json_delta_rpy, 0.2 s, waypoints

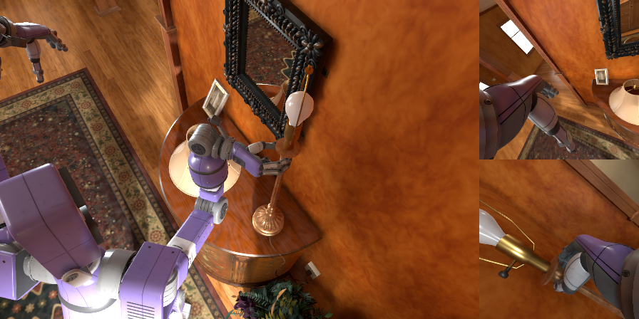R 376 -450 528, 47 -88 0, -88 -47 0, 26, tips 7 24 124, 22 65 125, 6 66 125, -10 43 56. L 448 192 635, 0 0 -100, -100 0 0, 96, tips 15 12 123, 21 -106 124, 4 -106 125, -13 -107 122. Camera -82 -401 1246, 50 8 -87, 20 -98 3

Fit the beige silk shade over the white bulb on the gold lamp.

{"right": {"position": {"x": -1.7, "y": 1.9, "z": 2.4}, "rotation": {"roll": -0.3, "pitch": 0.1, "yaw": 0.0}, "grip": 0.12, "thumb": {"thumb_x": 10.0, "thumb_y": 24.0, "thumb_z": -6.7}, "index": {"index_x": -0.5, "index_y": -10.5, "index_z": -3.6}, "middle": {"middle_x": -0.3, "middle_y": -10.7, "middle_z": -4.7}, "ring": {"ring_x": 0.0, "ring_y": -0.4, "ring_z": 0.3}}, "left": {"position": {"x": -1.0, "y": 1.3, "z": 0.0}, "rotation": {"roll": -0.1, "pitch": 0.0, "yaw": 0.0}}}
